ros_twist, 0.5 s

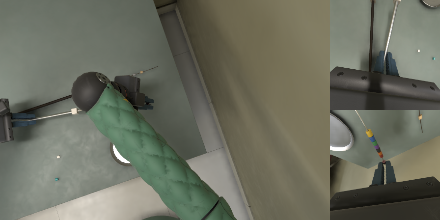R 756 227 864, 10 -52 -85, 98 19 0, 7. L 632 546 824, 20 -45 -87, -91 -41 0, 7. Camera 688 167 1677, 8 1 -100, 25 -97 1

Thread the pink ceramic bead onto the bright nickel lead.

right_twist: {linear: {x: -0.010, y: 0.042, z: -0.001}, angular: {x: 0.00, y: 0.01, z: 0.10}}
right_gripper: {position: 0.022}
left_twist: {linear: {x: 0.000, y: 0.000, z: 0.000}, angular: {x: 0.00, y: 0.00, z: 0.00}}
left_gripper: {position: 0.000}
